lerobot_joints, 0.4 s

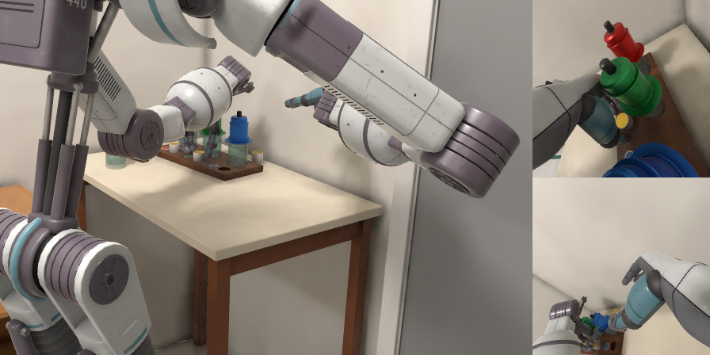R joints 47 52 -59 117 -9 -26 148, 675 -59 259, 33 91 -25, 94 -35 0, 50, tips 21 10 153, 21 106 155, 9 54 93. L joints 48 -1 3 70 -39 -107 76, 758 328 53, -12 -5 -99, 2 -100 5, 46, tips 21 -25 153, 34 -92 155, 10 -90 155. Torso joints 542. Base. Camera -803 -813 581, 82 48 -30, 51 -86 4
{"right_j1.pos": 46.5, "right_j2.pos": 52.5, "right_j3.pos": -58.5, "right_j4.pos": 117.3, "right_j5.pos": -9.0, "right_j6.pos": -26.0, "right_j7.pos": 147.6, "right_grip.pos": 42, "right_thumb_x.pos": 21.3, "right_thumb_y.pos": 9.9, "right_thumb_z.pos": 153.3, "right_index_x.pos": 21.3, "right_index_y.pos": 106.2, "right_index_z.pos": 154.9, "right_middle_x.pos": 8.5, "right_middle_y.pos": 54.0, "right_middle_z.pos": 92.7, "left_j1.pos": 47.8, "left_j2.pos": -1.2, "left_j3.pos": 3.4, "left_j4.pos": 70.2, "left_j5.pos": -38.9, "left_j6.pos": -106.6, "left_j7.pos": 75.6, "left_grip.pos": 39, "left_thumb_x.pos": 20.9, "left_thumb_y.pos": -24.7, "left_thumb_z.pos": 153.4, "left_index_x.pos": 33.9, "left_index_y.pos": -91.7, "left_index_z.pos": 155.0, "left_middle_x.pos": 9.5, "left_middle_y.pos": -90.3, "left_middle_z.pos": 154.6, "t1.pos": 541.8, "forward.pos": 0.0, "left.pos": 0.0, "turn_left.pos": 0.0}

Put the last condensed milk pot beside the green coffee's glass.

{"right_j1.pos": 46.5, "right_j2.pos": 52.5, "right_j3.pos": -58.5, "right_j4.pos": 117.2, "right_j5.pos": -9.1, "right_j6.pos": -25.9, "right_j7.pos": 147.6, "right_grip.pos": 42, "right_thumb_x.pos": 21.3, "right_thumb_y.pos": 10.0, "right_thumb_z.pos": 153.3, "right_index_x.pos": 21.4, "right_index_y.pos": 106.4, "right_index_z.pos": 154.9, "right_middle_x.pos": 8.5, "right_middle_y.pos": 54.0, "right_middle_z.pos": 92.9, "left_j1.pos": 50.6, "left_j2.pos": -0.9, "left_j3.pos": 2.5, "left_j4.pos": 76.1, "left_j5.pos": -40.5, "left_j6.pos": -113.7, "left_j7.pos": 70.0, "left_grip.pos": 49, "left_thumb_x.pos": 20.9, "left_thumb_y.pos": -18.7, "left_thumb_z.pos": 153.4, "left_index_x.pos": 33.8, "left_index_y.pos": -96.9, "left_index_z.pos": 155.0, "left_middle_x.pos": 9.5, "left_middle_y.pos": -97.8, "left_middle_z.pos": 154.6, "t1.pos": 541.9, "forward.pos": -0.1, "left.pos": -0.1, "turn_left.pos": 0.0}
